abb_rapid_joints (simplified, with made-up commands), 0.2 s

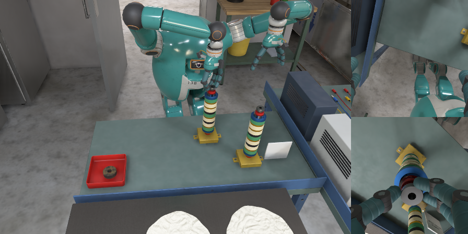R joints 150 56 -106 106 -50 78 131, 410 -77 294, -1 -1 -100, -45 89 -1, 22, tips 0 -20 144, 12 13 145, -12 25 147. L joints 127 82 -73 117 -59 101 -23, 379 215 323, 1 0 -100, 2 -100 0, 126, tips 0 75 145, 12 -74 146, -12 -74 146. Torso joints 437. Base. Camera 1254 -534 913, -73 26 -64, 34 94 -1
T_ROB_R: MoveAbsJ [150.2,56.4,-106.4,105.8,-49.9,78.5,130.6], v10, fine, tool0;
T_ROB_R: g_MoveTo 21.8;
T_ROB_R: Set_thumb [0.0,-19.7,144.4];
T_ROB_R: Set_index [11.5,13.3,144.7];
T_ROB_R: Set_middle [-11.5,25.0,147.1];
T_ROB_L: MoveAbsJ [126.8,82.5,-73.3,117.0,-58.7,100.5,-22.9], v10, fine, tool0;
T_ROB_L: g_MoveTo 126.1;
T_ROB_L: Set_thumb [0.0,75.3,145.5];
T_ROB_L: Set_index [11.5,-74.0,146.4];
T_ROB_L: Set_middle [-11.5,-73.8,146.4];
Set_torso [437.1];
Set_base [0.0,0.0,0.0];

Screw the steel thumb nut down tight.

T_ROB_R: MoveAbsJ [150.0,56.0,-106.3,105.1,-50.2,78.4,130.2], v30, fine, tool0;
T_ROB_R: g_MoveTo 39.4;
T_ROB_R: Set_thumb [0.0,-28.7,145.4];
T_ROB_R: Set_index [11.5,28.9,146.2];
T_ROB_R: Set_middle [-11.5,29.3,147.1];
T_ROB_L: MoveAbsJ [126.8,82.5,-73.3,116.8,-58.7,100.5,-23.0], v10, fine, tool0;
T_ROB_L: Set_thumb [0.0,75.2,145.3];
T_ROB_L: Set_index [11.5,-74.0,146.7];
T_ROB_L: Set_middle [-11.5,-73.8,146.7];
